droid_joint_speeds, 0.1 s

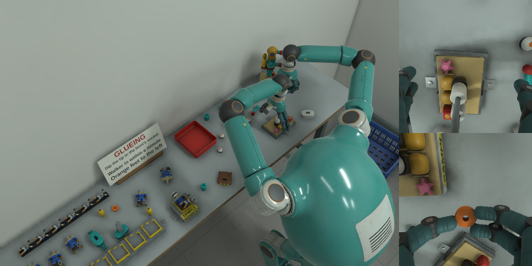R joints 99 89 -61 109 -82 92 5, 490 -322 70, -1 -1 -100, -76 -65 2, 17, tips 0 -19 130, 12 18 131, -12 12 130. L joints 142 17 -93 83 -67 75 91, 407 -161 65, 0 0 -100, 100 -1 0, 126, tips 0 75 145, 12 -74 147, -12 -74 147. Torso joints 338. Base. Camera -266 797 1475, 47 -38 -80, -65 -76 -3

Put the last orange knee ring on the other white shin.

[0.50, 0.03, -0.15, 0.39, 0.26, 0.15, 1.26, 0.98, 0.000, 0.011, -0.008, 0.000, 0.000, 0.000, 0.000, 0.000, 0.000, -0.09, 0.65, -0.06, 0.55, -0.12, -0.02, -0.35, 0.03, 0.000, -0.065, 0.000, 0.000, 0.062, 0.001, 0.000, 0.062, 0.001, -0.006, 0.000, 0.000, 0.00]
